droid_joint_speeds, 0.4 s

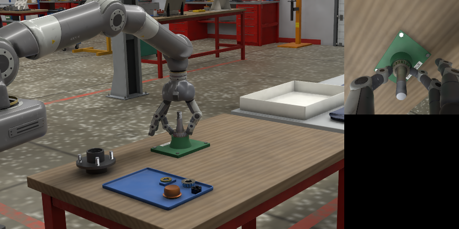R joints 11 73 12 44 -34 75 -133, 804 -87 75, 0 1 -100, -34 94 0, 42, tips 0 -35 176, 30 94 177, 0 30 178, -30 94 177. Torso joints 882. Base. Camera -849 -1024 599, 84 49 -24, 50 -87 -4

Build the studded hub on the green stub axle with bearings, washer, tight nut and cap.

[0.00, -0.01, 0.00, 0.01, 0.00, -0.01, 0.01, 0.00, 0.000, -0.145, -0.008, 0.000, -0.007, 0.002, 0.000, 0.151, 0.003, 0.000, -0.007, 0.002, 0.000, 0.000, 0.000, 0.000]
